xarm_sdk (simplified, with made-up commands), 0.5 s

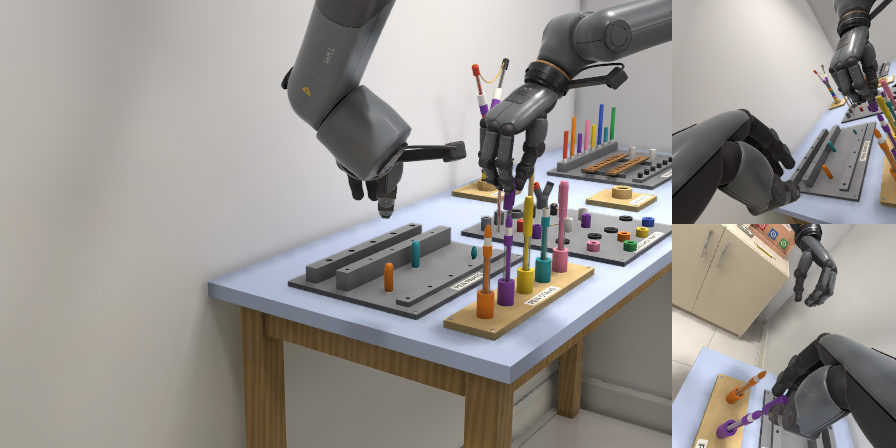R 408 -147 186, 8 1 -100, 46 89 5, 7, tips 17 33 123, 24 57 124, 6 56 124, -13 41 63. L 487 87 207, 17 -48 -86, -50 71 -50, 14, tips 17 -32 124, 25 -62 124, 6 -62 125, -14 -63 121. Camera -12 1062 491, 48 -83 -28, -87 -50 -1
right.set_servo_cartesian([407.8, -147.0, 185.9, 177.3, 3.4, 152.4])
right.set_gripper_position(62)
right.move_thumb(16.7, 33.1, 123.4)
right.move_index(24.4, 57.2, 124.4)
right.move_middle(5.6, 56.0, 124.3)
right.move_ring(-13.3, 41.1, 63.0)
left.set_servo_cartesian([486.9, 87.0, 206.7, -150.0, -7.1, -148.8])
left.set_gripper_position(124)
left.move_thumb(16.6, -31.7, 124.1)
left.move_index(24.9, -62.1, 124.5)
left.move_middle(5.6, -62.4, 124.9)
left.move_ring(-14.0, -62.6, 121.2)

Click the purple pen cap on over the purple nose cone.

right.set_servo_cartesian([407.7, -147.5, 163.5, 177.2, 3.6, 152.3])
right.set_gripper_position(36)
right.move_thumb(16.4, 35.4, 123.0)
right.move_index(24.4, 55.7, 124.3)
right.move_middle(5.6, 54.3, 123.5)
right.move_ring(-13.2, 41.2, 63.0)
left.set_servo_cartesian([486.7, 87.0, 206.8, -150.0, -7.1, -148.8])
left.set_gripper_position(122)
left.move_thumb(16.9, -31.2, 123.5)
left.move_index(24.5, -61.8, 125.3)
left.move_middle(5.6, -62.8, 124.5)
left.move_ring(-14.4, -62.5, 121.2)
